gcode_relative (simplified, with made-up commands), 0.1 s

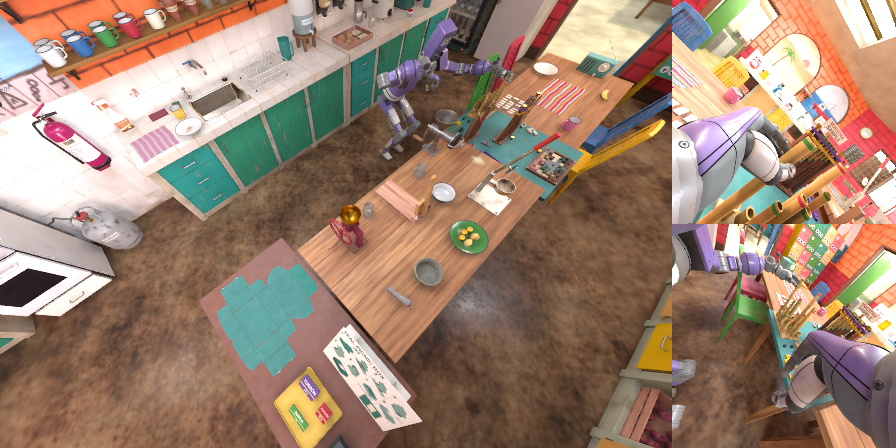R 338 -166 1036, 0 0 -100, 53 85 0, 14, tips 15 26 124, 15 68 125, 6 44 74, -10 40 66. L 617 441 986, 44 -90 -4, -90 -43 -7, 15, tips 15 -31 124, 21 -61 125, 4 -61 125, -12 -59 122. Base. Camera 1281 -1769 2131, -39 25 -89, 62 79 -5

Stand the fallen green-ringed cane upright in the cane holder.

T2 G91 G1 X3.5 Y-7.6 Z-2.7 A0.0 B0.0 C0.0 S0.0
